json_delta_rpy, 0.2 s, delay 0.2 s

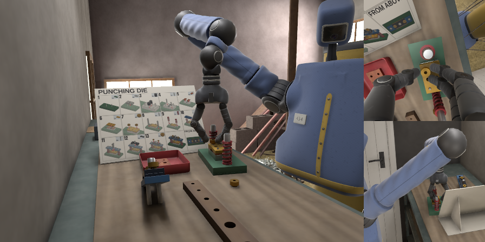R 564 -68 94, 0 0 -100, -82 57 0, 21, tips 0 -22 175, 15 22 178, -15 20 177. Camera 1019 637 281, -43 -89 -15, -90 44 -3

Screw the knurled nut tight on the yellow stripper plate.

{"arm": {"position": {"x": 0.0, "y": 1.1, "z": -1.7}, "rotation": {"roll": 0.5, "pitch": -0.2, "yaw": 8.5}, "grip": 0.08, "thumb": {"thumb_x": 0.0, "thumb_y": 2.8, "thumb_z": -0.1}, "index": {"index_x": 0.0, "index_y": -3.1, "index_z": 0.0}, "middle": {"middle_x": 0.0, "middle_y": -3.7, "middle_z": -0.4}}}
